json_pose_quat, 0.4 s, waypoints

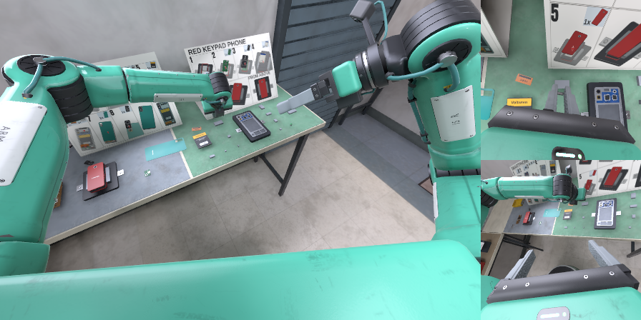R 454 -154 1164, 35 65 -67, 67 -68 -31, 110. L 754 51 917, 50 13 -85, 25 -97 1, 13. Base. Camera 131 -7 1387, 61 -4 -79, -7 -100 0
{"right": {"position": [0.454, -0.154, 1.164], "rotation": [0.277, -0.866, -0.293, -0.297], "gripper": 0.110}, "left": {"position": [0.754, 0.051, 0.917], "rotation": [0.032, -0.955, -0.123, -0.268], "gripper": 0.013}, "base": [0.000, 0.000, 0.000]}

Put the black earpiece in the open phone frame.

{"right": {"position": [0.454, -0.155, 1.164], "rotation": [0.277, -0.865, -0.293, -0.298]}, "left": {"position": [0.798, -0.041, 0.917], "rotation": [0.068, -0.909, -0.171, -0.375], "gripper": 0.011}}
